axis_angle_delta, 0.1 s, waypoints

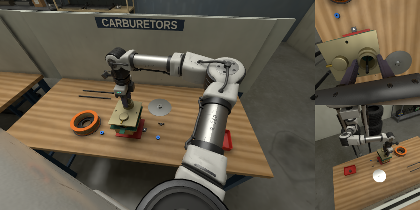R 585 367 183, 1 1 -100, 95 33 1, 46. Base. Head 26 47. Camera 242 35 640, 61 30 -73, 44 -90 0

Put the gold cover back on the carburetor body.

position: 0.0 0.1 -0.5; rotation: -0.95 0.28 0.11 0.6; gripper: 3.7
base: 0.0 0.0 0.0
head: 0.1 0.0
